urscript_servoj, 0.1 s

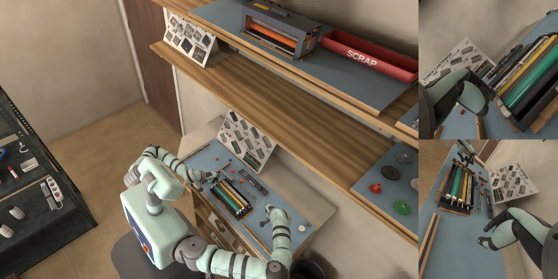R joints 95 84 -99 108 126 -39 -16, 495 -253 151, 0 0 -100, 58 82 0, 7, tips 13 26 104, 13 54 106, 5 36 62. L joints 49 55 -64 130 29 -84 107, 462 109 74, 31 -15 -94, -93 15 -33, 0, tips 18 -37 68, 15 -40 104, 5 -36 63. Torso joints 247. Base. Camera -93 -564 1418, 40 53 -74, 78 -63 -3
servoj([1.6583, 1.4720, -1.7332, 1.8790, 2.1936, -0.6815, -0.2848]) # right
rq_move(233) # right
set_thumb([0.013, 0.026, 0.104]) # right
set_index([0.013, 0.054, 0.106]) # right
set_middle([0.005, 0.036, 0.062]) # right
servoj([0.8555, 0.9577, -1.1195, 2.2712, 0.5147, -1.4649, 1.8737]) # left
rq_move(255) # left
set_thumb([0.018, -0.037, 0.068]) # left
set_index([0.015, -0.040, 0.104]) # left
set_middle([0.005, -0.036, 0.063]) # left
set_torso([0.247])
set_base([0.000, 0.000, 0.0000])

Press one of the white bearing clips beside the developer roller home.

servoj([1.6570, 1.4691, -1.7328, 1.8750, 2.1957, -0.6822, -0.2868]) # right
rq_move(232) # right
set_thumb([0.013, 0.025, 0.104]) # right
set_middle([0.006, 0.037, 0.062]) # right
servoj([0.8391, 0.9455, -1.1305, 2.2463, 0.4775, -1.4400, 1.8687]) # left
set_index([0.014, -0.040, 0.105]) # left
set_base([0.000, 0.000, 0.0001])
